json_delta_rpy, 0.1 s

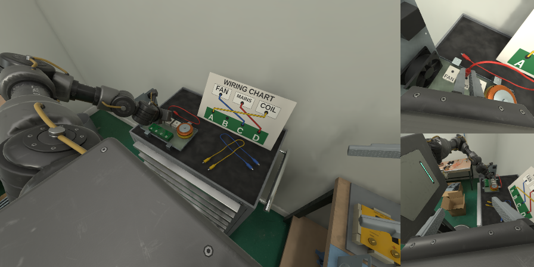R 348 -85 408, -26 87 -42, 95 30 3, 110. L 465 542 83, 68 25 -69, 35 -94 0, 11. Base. Head 39 51. Camera 109 48 653, 49 40 -78, 63 -78 0

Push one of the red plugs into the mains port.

{"left": {"position": {"x": -1.3, "y": -1.7, "z": -3.7}, "rotation": {"roll": 0.0, "pitch": -0.3, "yaw": 0.0}, "grip": 0.00}}
